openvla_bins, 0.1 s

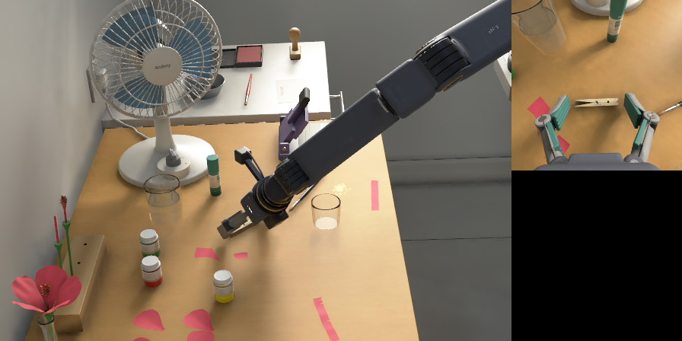R -24 97 1620, -38 38 84, 77 -38 52, 87. Camera 948, -6 -85 -52

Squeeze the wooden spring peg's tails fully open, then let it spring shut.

128 126 127 118 130 136 231
